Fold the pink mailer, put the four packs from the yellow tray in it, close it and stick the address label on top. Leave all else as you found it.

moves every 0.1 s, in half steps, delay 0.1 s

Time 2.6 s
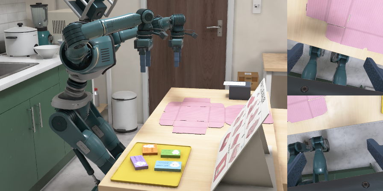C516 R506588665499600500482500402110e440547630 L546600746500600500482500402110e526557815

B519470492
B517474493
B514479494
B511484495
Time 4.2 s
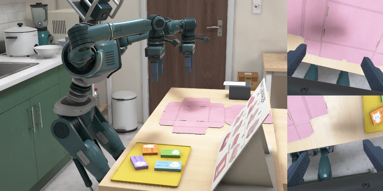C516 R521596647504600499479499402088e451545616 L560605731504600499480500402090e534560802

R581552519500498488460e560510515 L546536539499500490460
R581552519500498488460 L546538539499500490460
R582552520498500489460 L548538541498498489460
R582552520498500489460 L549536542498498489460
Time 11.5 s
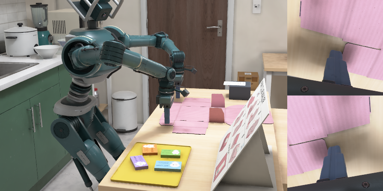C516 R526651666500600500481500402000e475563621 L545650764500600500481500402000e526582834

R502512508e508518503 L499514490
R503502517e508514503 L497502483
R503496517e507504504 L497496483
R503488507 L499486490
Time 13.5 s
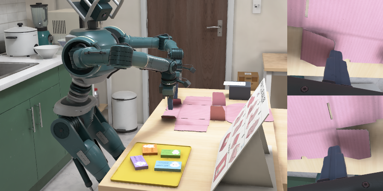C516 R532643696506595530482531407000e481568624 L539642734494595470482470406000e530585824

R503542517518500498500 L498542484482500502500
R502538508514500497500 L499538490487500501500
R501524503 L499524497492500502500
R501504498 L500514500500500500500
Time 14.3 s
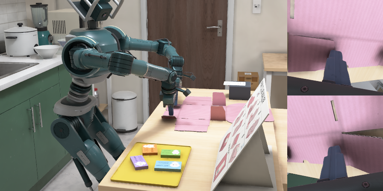C516 R532646696506595532482532407000e482568625 L539645733494595469482468407000e530585824

R487444439468500505500e491446503 L510442561532500495500
R484448432470504506540e482448498 L513448571532496495540
R474452478476524504540 L517452540528476497540
R465460539484546499540 L521458497524456499540
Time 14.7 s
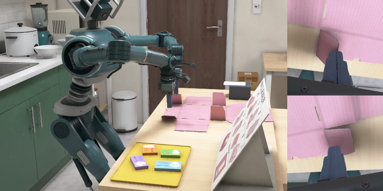C516 R529634685503600509477510403004e479557625 L542634746499600491484491402008e531575824

R467484576494558494540 L531474475516444501540
R473504590504560491533 L542488472506440502540
R475516593509562489500 L550498475502438501540
R476518592509562489500e548484565 L552502475500440500540
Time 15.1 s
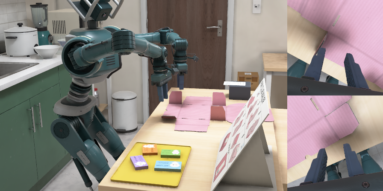C516 R522631701510599504441509420040e488552635 L549629741500600500525500403044e534572813

R476516592509560489500 L551504473498440499537
R478516593510560488500 L551504473498440499500e507496459
R486522591514560490500 L552504475501440498500
R494530587517560492500 L552508475501440498500
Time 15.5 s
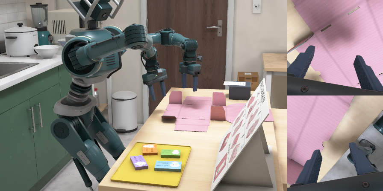C516 R518635721520598503413519454050e500550653 L560629735499600500565501424080e535572804

R499532583520560491500 L554530476498440499500
R500532584520560491500 L559556479498440499500
R501532587518560490500 L560574482500440500500
R501530579517556492500 L556574484498444499500
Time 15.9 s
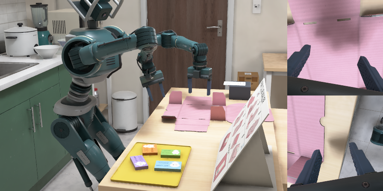C516 R518642739528596504404528498050e508558671 L572638730499600500592501460086e535578793

R499518549510534495500 L535548490499466497500
R499506516506512499500 L512518496499488497500
R499500502503502499500
L500500500
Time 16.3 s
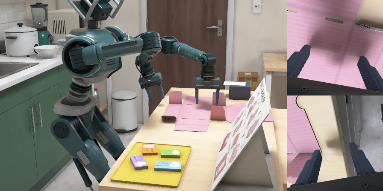C516 R518645748532595504407531520050e510561678 L578646728500600500598500481086e535581789

R500500500
R503500502 L502502504
R514508523 L510520525
R524516544 L517540547
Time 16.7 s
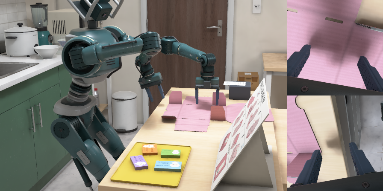C516 R518645748532595504407531520050e510562679 L579646729500600500598500481086e535582790

R526514536 L513546539
R524506511 L505538515
R525494495 L501528503
R529488495
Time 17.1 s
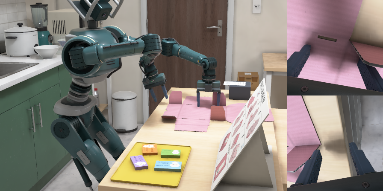C516 R523647754532595504407531520050e511564682 L581652735500600500598500481086e535584792

R531482496
R536480492
R542480491 L499528502
R547482490
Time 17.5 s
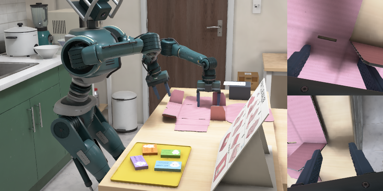C516 R528643753532595505407530519049e510562680 L581652735500600500598500481086e535584792

R553484489e497488491
R556490487
R556498487
R556504487
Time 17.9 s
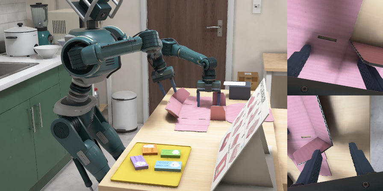C516 R536638752533594505407532520050e509560679 L581652735500600500598500481086e535584792

R556514487
R553518484499500504486
R541508474505500503500
R527498463514498504475
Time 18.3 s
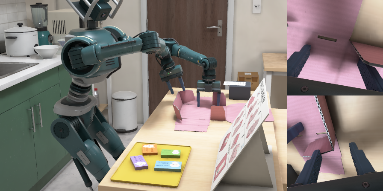C516 R547636750534594505408533520046e509561676 L581652735500600500598500481086e535584792

R507510442527494513500
R495528427539492525487
R491548422540492533500
R491558430535492535500
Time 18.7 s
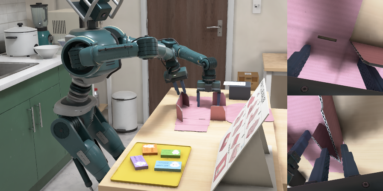C516 R547637739524593529404519521020e504569653 L581652735500600500598500481086e535584792

R492558447517496528500
R496534481507498519480 L501526503
L499514502
R500504500 L503500502
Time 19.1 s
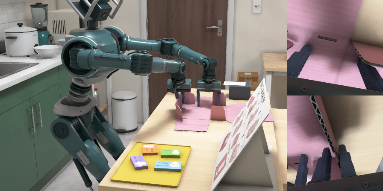C516 R545644731509591541402501519007e501577646 L581652735500600500598500481086e535584792

L520482499501500496500
L541464496499500490500
L555464493497500486500
L559480498498500484500
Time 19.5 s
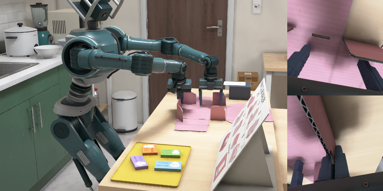C516 R546644731509591541402501519003e501577646 L587647734504600499598496481086e535582789

L539492502498500489500
L514498500
hold
hold
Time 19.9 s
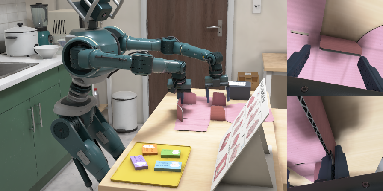C516 R546644731509591541402501519002e501577646 L593645734510599498598490481086e535581788

hold
hold
L504502524
L506502542
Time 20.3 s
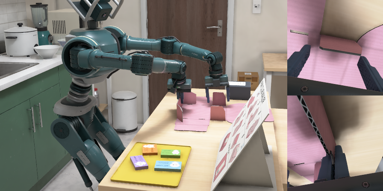C516 R546644731509591541402501519002e501577646 L594645736510599498598490481086e535581789

L499502535
L486500515
L475492505
L472482506
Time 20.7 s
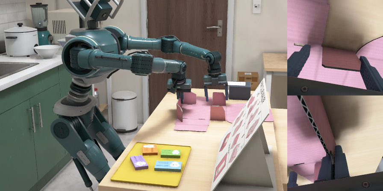C516 R545644731508591541402500519002e501577646 L592644741511599498598489481087e535580797

L468480505
L466482504
L463484505502502508500
L461486505504502512500
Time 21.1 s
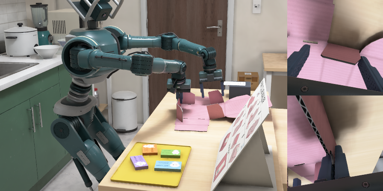C516 R544644731506591542401499517003e501578646 L586639742511599498597488480088e535577803

L456488505503500517500
L454492508502500518500
L451496509503500521500
L451502509504500519500
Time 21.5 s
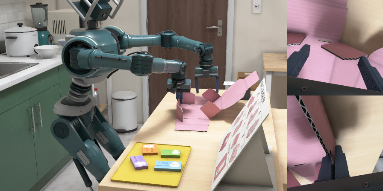C516 R544644731506591542401499517003e501578646 L579634743504600499598496480087e535575806

L450510508505500518500
L451520509503500514500
L457528508501500513500
L464534508501500510490
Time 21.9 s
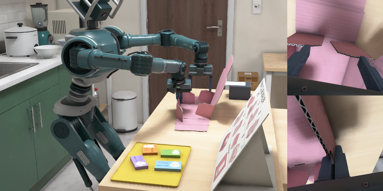C516 R544644731507591542401500517003e501578646 L570634745499600500598501480086e535575810

L477536506501500506500
L490536505501500503500
hold
L496530502
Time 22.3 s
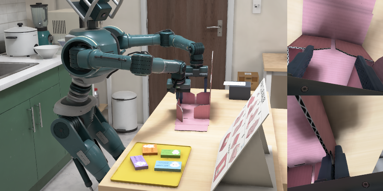C516 R544644731507591542402499517003e501578646 L567635745501600499598499480075e534575812

hold
hold
R509502497498504499527
hold
hold
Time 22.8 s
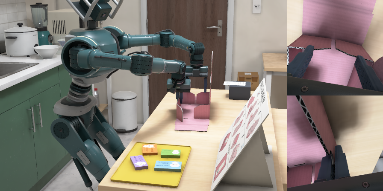C516 R545645730507591541402500518012e501578646 L567635745500600500598499480075e534575812

hold
hold
hold
R501478503
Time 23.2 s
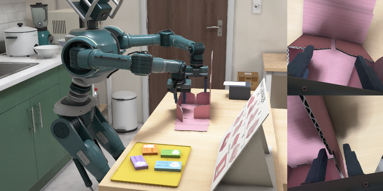C516 R545644730508591541402500519030e501577646 L567635745500600500598500480075e534575812

R496438502500498500500
R492422487500496500510e488452482
R487440461496496502500e479458470 Le501506496
R484466432491498503500
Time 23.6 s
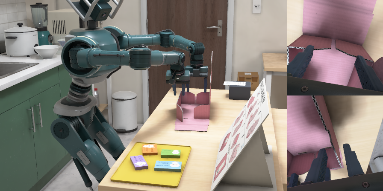C516 R543631727507591540401501517039e498569643 L567635745500600500598500480075e534575812

R482486414486500503500
R481496404486500503500
R482498400486500503500
R480500399486500503500
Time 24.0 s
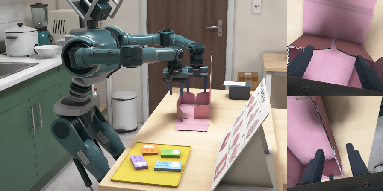C516 R538628708506595531401501517040e489566631 L567635745500600500598500480075e534574812

R482504400486500503500
R481510401485500505500e451492458
R481514401483500503500e454492465
R485532416486500503500
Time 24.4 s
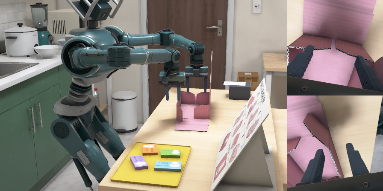C516 R533630686504598521401501517040e478565622 L567635745500600500598500480075e534574812

R492562442492500502500
R499564468
R503534488
R502508497
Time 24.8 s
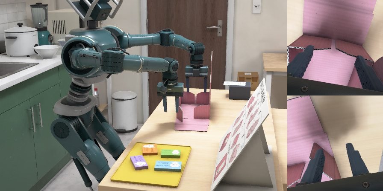C516 R531640678503598517401500517040e474569619 L567635745500600500598500480075e534574812

hold
hold
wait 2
R506502502
hold
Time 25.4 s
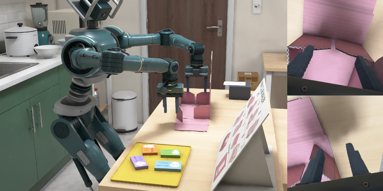C516 R531640678504598517401501517040e474569619 L567635745500600500598500480075e534574812

hold
hold
R519508508
R533512515
R540510523
